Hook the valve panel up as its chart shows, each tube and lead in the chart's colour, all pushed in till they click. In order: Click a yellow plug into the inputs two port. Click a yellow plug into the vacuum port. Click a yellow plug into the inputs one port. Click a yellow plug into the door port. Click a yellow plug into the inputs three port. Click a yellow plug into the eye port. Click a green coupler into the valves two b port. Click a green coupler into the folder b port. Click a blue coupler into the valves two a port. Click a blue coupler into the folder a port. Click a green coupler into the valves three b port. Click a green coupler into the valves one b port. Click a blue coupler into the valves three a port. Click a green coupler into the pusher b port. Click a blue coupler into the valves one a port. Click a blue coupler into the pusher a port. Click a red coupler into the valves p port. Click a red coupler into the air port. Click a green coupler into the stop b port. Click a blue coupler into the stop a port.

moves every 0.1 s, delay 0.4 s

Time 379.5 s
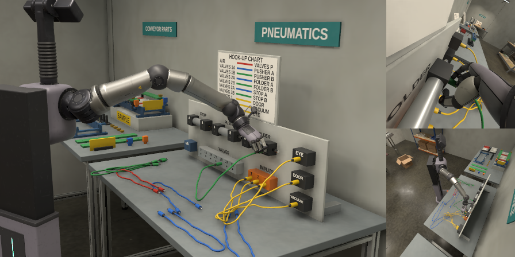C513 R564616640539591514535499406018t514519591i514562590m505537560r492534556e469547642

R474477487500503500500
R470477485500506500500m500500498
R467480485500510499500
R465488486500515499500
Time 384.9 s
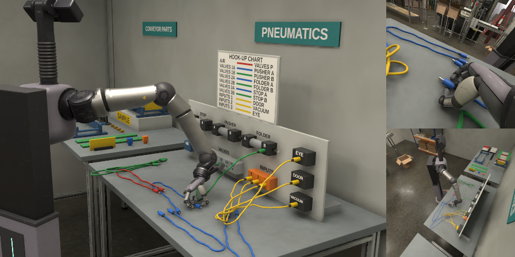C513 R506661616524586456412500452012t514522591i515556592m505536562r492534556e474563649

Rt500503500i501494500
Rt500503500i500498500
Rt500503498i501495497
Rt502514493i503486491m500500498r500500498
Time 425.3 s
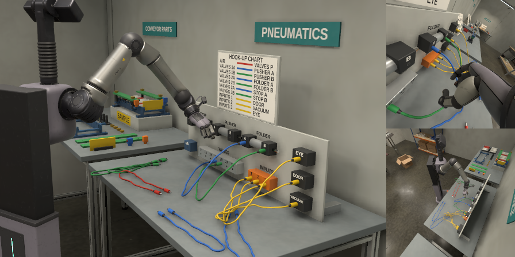C513 R514613679533593515543499410017t514519591i514560591m505536562r491534555e440521670

R450510547501504498500
R450510547501504498500e475511528
R451511547501503497500e474514528
R451513547501503497500e481516526
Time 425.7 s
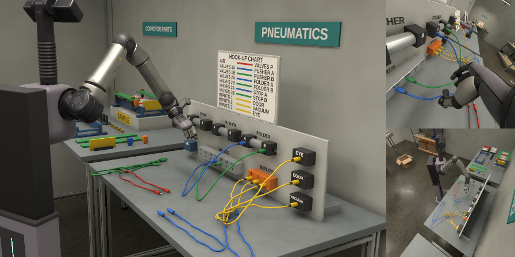C513 R498617695537592515539499408017t514519591i514560591m505536562r491534555e432522681

R452518546502503497500e491520523
R454522543502504498500e499525522
R456528542501504498500e503532523
R457532540501504498500e504538525
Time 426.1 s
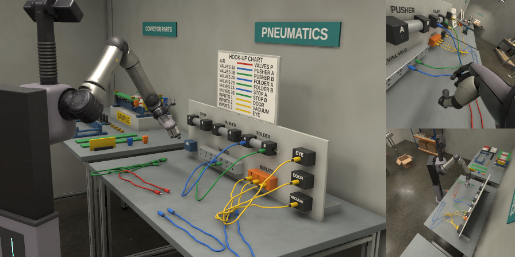C513 R481621711541590514535499406017t514519591i514560591m505536562r491534555e424527690

R459535539501503497500e504543525
R461537536501503497500e503547524
R469538529501503497500e502548521
R477537520502503498500e500543517
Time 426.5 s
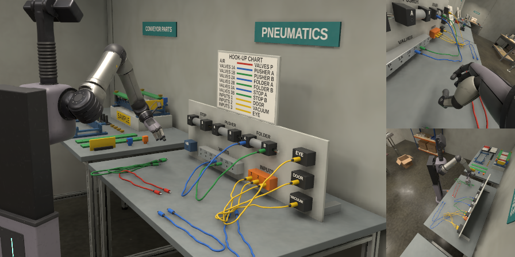C513 R466629726544589513530499405017t514519591i514560591m505536562r491534555e424537698

R488532511e501534511
R494524504e502523506
R498513501e502513503
R499505499e502505501
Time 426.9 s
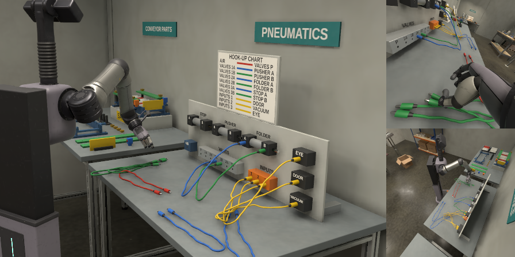C513 R454642738548587512526499404017t514519591i514560591m505536562r491534555e424553706

hold
hold
hold
hold
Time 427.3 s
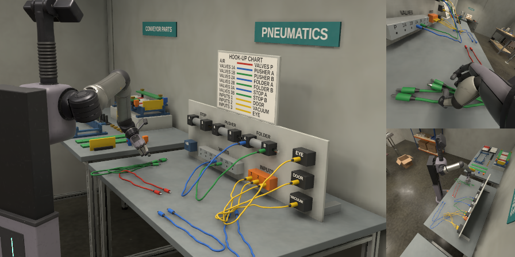C513 R452650740548587512525500403017t514519591i514560591m505536562r491534555e425559707

hold
Rt499493500i499508500
Rt499486505i499517508
Rt500483511i499521514
Rt500480512i500521510
Rt500484507
hold
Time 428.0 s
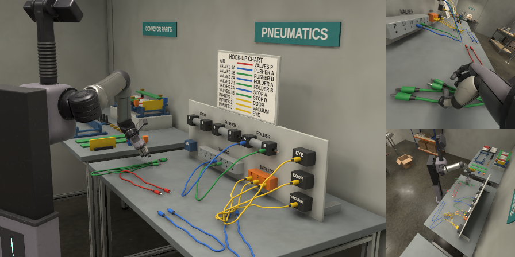C513 R452650740548587513525500403022t513515591i513564592m505536562r491534555e425559707

Rt500495499
hold
hold
hold
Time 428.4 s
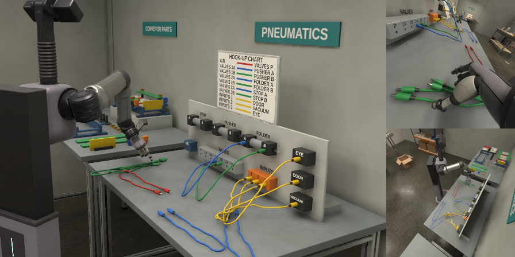C513 R452650740548587513525500403059t513492604i513589604m505536562r491534555e425559707

R502500503501501500500
R505500510503501500500
R510501518505502501500
R514501525508503501500
R515502528509504502500
R514504526509503502500
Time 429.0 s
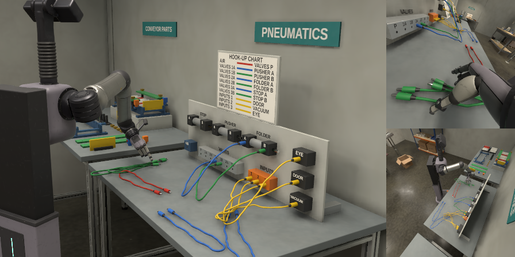C513 R453650741548587513525501403061t513489603i513589604m505536562r491534555e425559707

R510507519506502501500
R506511511504501500500
R502513504
R500514499
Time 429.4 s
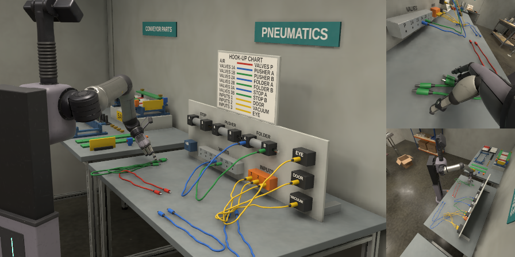C513 R457651750547586519521510403061t513489603i513589604m505536562r491534555e427565708

R500511495
R501507491
R502503487
R502500484
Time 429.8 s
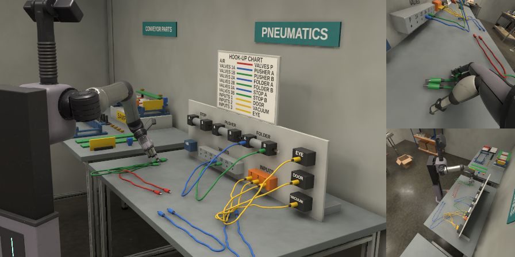C513 R459655753547586521520513403061t513489603i513589604m505536562r491534555e427571708

R502500483
R501500483
R501499483i499501499
R500499483
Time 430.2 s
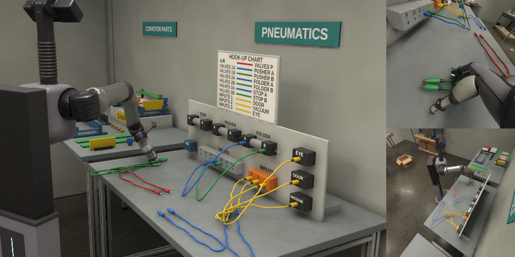C513 R460657749547585521520513403061t513489603i513588604m505536562r491534555e429569708

R500499484i499502499
R500500486i499504498
R500496490i499506498
R499490495
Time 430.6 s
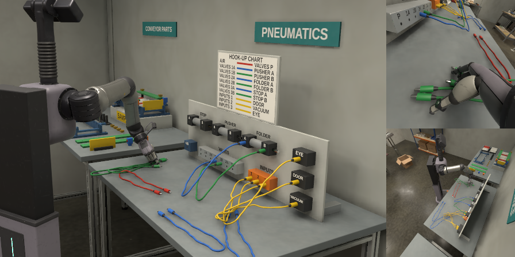C513 R460657743547585522520513403060t513489603i513586605m505536562r491534555e431564706

R498485497499502500500t500508501i500493498
R494484494497505500500t499511498i500488497e497490499
R491486488495509499500t499512494i500487492e494493501
R487489481492513499500t500512488i501488488e495497501
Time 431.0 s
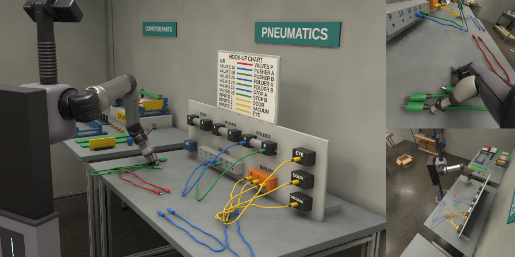C513 R461656740547585522520514403061t513489603i512589604m505536562r491534555e432561705

R486491478491515499500t501511489i501489491
R486493478491516500500t501511492i501490495
R490495482493512500500t501510497i501491499
R494497489t500507499i500495500
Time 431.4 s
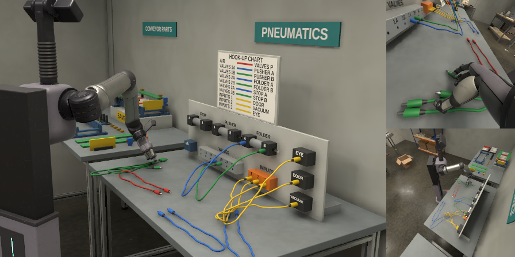C513 R458651736549586513511509401038t513504598i513572596m505536562r491534555e430558705

R497499495498503500500t500503500i500497500
hold
hold
Rt500502500
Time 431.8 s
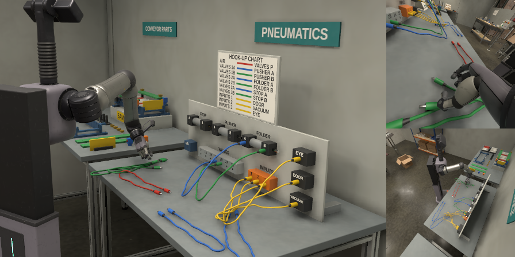C513 R455650729550587498497500400019t514517591i514560592m505536562r491534555e431558705

Rt500502499i501495499r500500499
Rt500501500i500499500r501500500
R500499499i500501500
hold
hold
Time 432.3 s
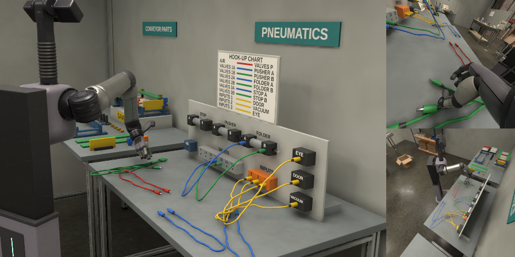C513 R455650729550587497496499400017t514519591i514559592m505536562r491534555e431559705

hold
R502502498
R506505496501499500500
R512511492501497500500
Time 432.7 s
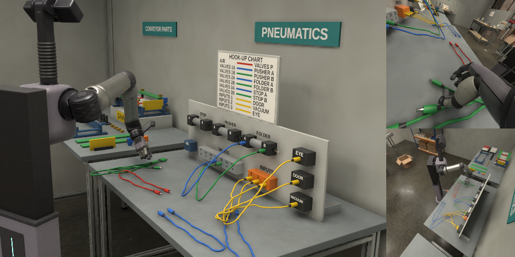C513 R455650729550587497496499400016t514519591i514559591m505536562r492534555e431559705

R516514490501496500500
R515517490500496500500
R512517493
R507517495
R502516498
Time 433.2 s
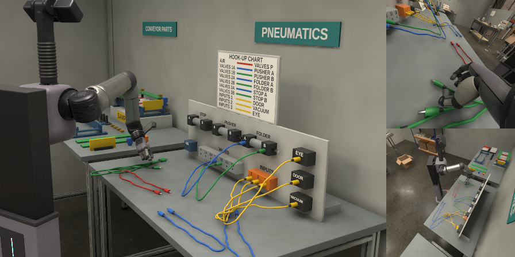C513 R457652728550587499497500400016t514519591i514559591m505536562r492534555e433560705

R500512499
R499508500
R499504500
hold
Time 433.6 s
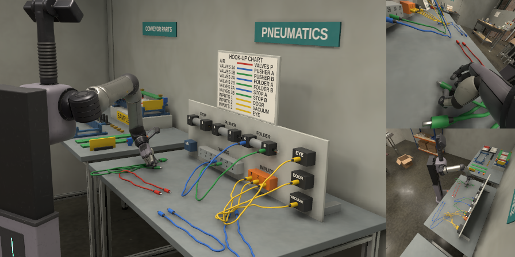C513 R462658725550587500500500400016t514519591i514559591m505536562r492534555e434564705

hold
Rt501505499i501496500
Ri501495500
Ri500495500
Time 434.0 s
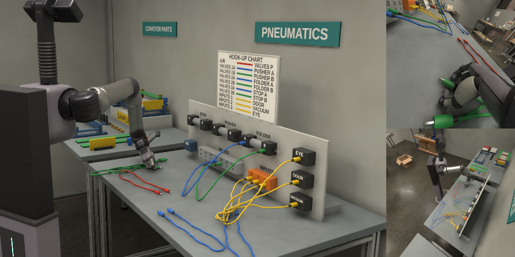C513 R462661725550587500500500400016t514519591i514559591m506536561r492534555e434566705

Rt500502500i500495500
Ri500495500
Rt500502500i501495500
Rt500503500i501495500
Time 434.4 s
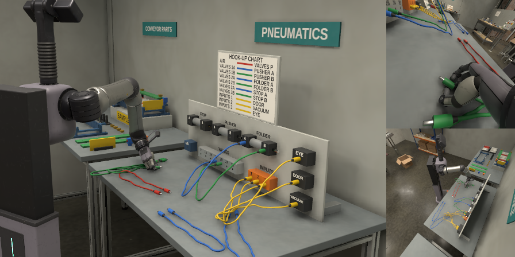C513 R462661725550587500500500400011t514523590i515555591m506536561r492534555e434566705

Rt500503500i500501500
Rt500499500i500499500
Rt501508496i502490495m500501500r499500499
Rt502517490i504482488m500500498r499500497
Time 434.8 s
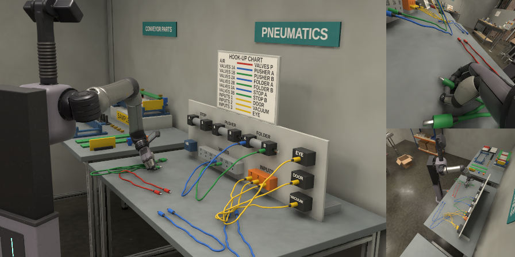C513 R462661725550587500500500400006t514525590i515550592m506536561r492534555e434566705

Rt503524485i504478482m500500497
Ri504479484
Rt503519489i504482488m500500497r500500498
Rt503515492i503485491r500500498
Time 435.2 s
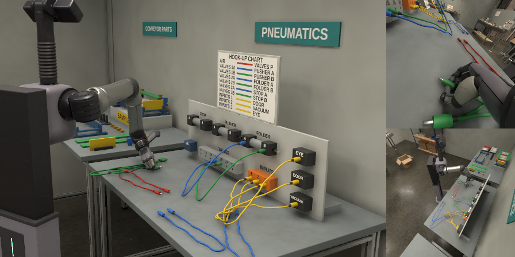C513 R462661725550587500500500400003t515527590i516548591m506537561r492534555e434566705

Rt502511495i502489494m500500497r500500498
Rr500500498
Rm500500498r500501498
hold
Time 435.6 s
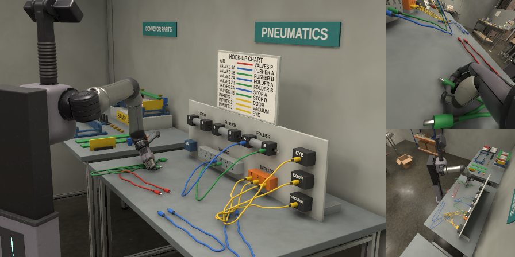C513 R462661725550587500500500400002t514528590i515547591m506537557r491534551e434566705

Rm500501498r500501498
hold
R501496499
R503493498
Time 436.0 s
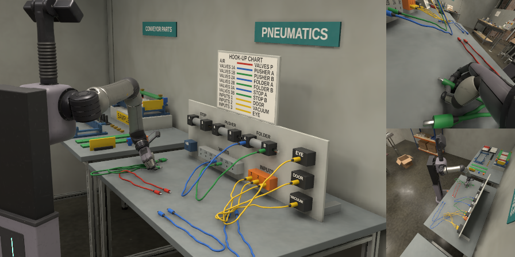C513 R462661725550587500500500400003t514527590i516548591m506537554r491535548e434566705

R507487496500501500500
R512484492500503500500
R519480488500504500500
R524479484500505500500
R526478481500505500500
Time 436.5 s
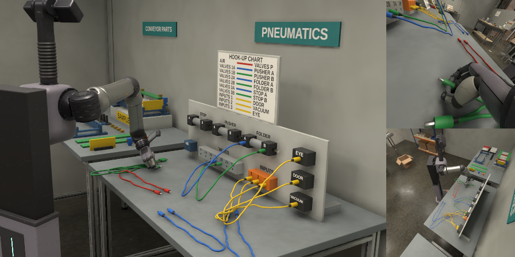C513 R463659725550587500500500400003t514527590i516548591m506538553r491535547e435564704

R527479479500505499500e512480487
R526478474500504499500e513478485
R525477469500503498500e512475483
R523476462499502498500
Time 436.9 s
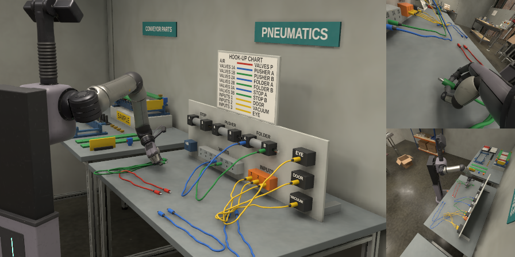C513 R470653720550587498495500400003t514527590i516548591m506538553r491535547e440558700

R522476456499501497500
R521476452
R521475451500501497500
R520475451500501497500
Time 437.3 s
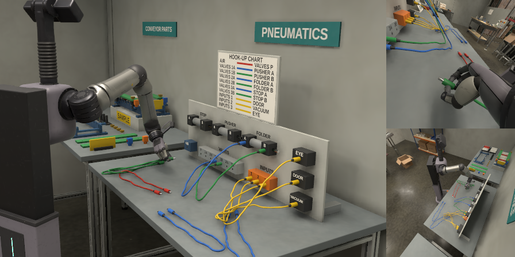C513 R479645710551586496491500400003t514527590i516548591m506538553r491535547e444550695

R520475452500500497500
R520476452499500497500
R520475452499500497500e500475473
R520476452499500497500
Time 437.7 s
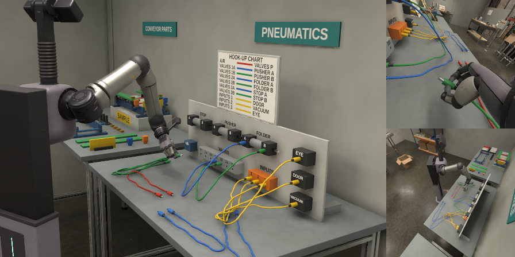C513 R487637694554584495490501400003t514527590i516548591m506538553r491535547e448539685

R519476454499500497500
R516480460
R512484468499501498500
R507490481
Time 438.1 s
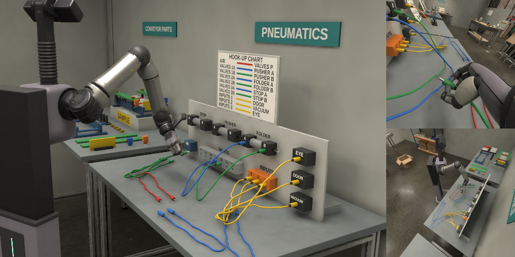C513 R494629677556582495491500400003t514527590i516548591m506538553r491535547e448530675

hold
R500498498500500499500
R499499500
hold
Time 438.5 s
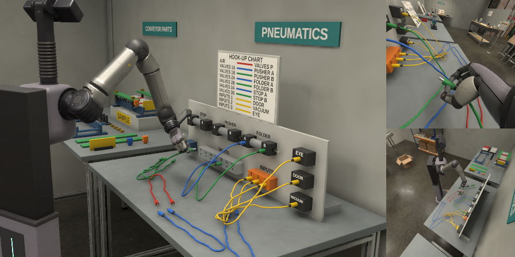C513 R500623665558581494490500400003t515527590i516548591m506538553r491535547e448525668

hold
hold
hold
hold
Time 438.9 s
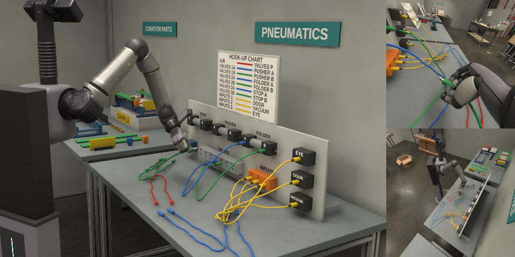C513 R500623665559581494490500400003t515527590i516548591m506538553r491535547e448525668

hold
hold
hold
hold
hold
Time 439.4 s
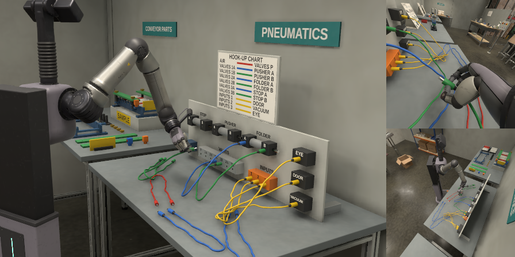C513 R500623665559581494490500400003t515527590i516548591m506538553r491535547e448525668

hold
hold
hold
hold
hold
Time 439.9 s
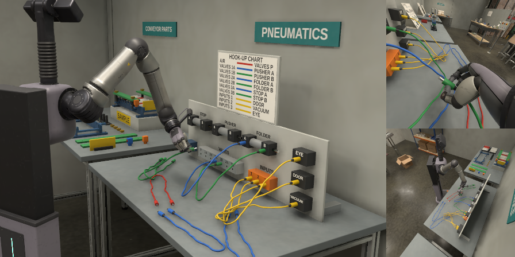C513 R500623665559581494490500400003t515527590i516548591m506538553r491535547e448525668

hold
hold
hold
hold
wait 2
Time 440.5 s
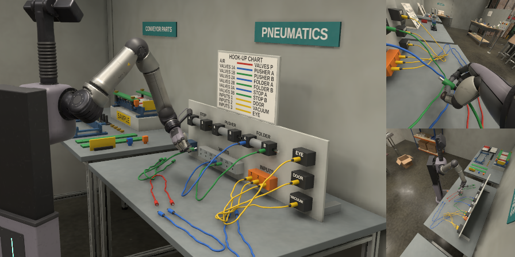C513 R500623665559581494490500400003t515527590i516548591m506538553r491535547e448525668

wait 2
R498493499499500500500
R496485498497500499500
R494471495495500498500
R492460494492500497500
